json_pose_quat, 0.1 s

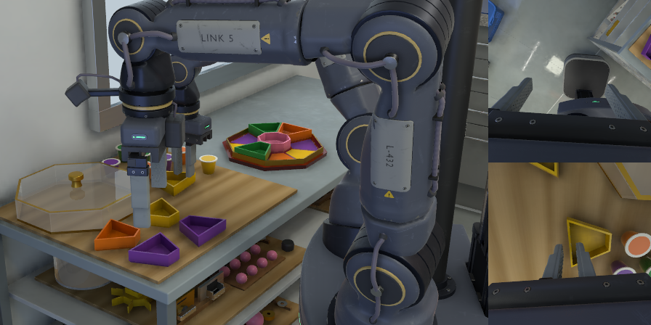R 428 -372 56, 0 0 -100, 92 -39 0, 19. L 385 199 265, 0 0 -100, 0 -100 0, 110. Base. Camera 202 1103 705, 6 -92 -39, -100 -7 2
{"right": {"position": [0.428, -0.372, 0.056], "rotation": [0.000, 0.835, 0.550, -0.001], "gripper": 0.019}, "left": {"position": [0.385, 0.199, 0.265], "rotation": [0.000, -1.000, 0.000, 0.001], "gripper": 0.110}, "base": [0.000, 0.000, 0.000]}

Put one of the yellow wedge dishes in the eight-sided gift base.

{"right": {"position": [0.429, -0.372, 0.049]}, "left": {"position": [0.386, 0.199, 0.265]}}
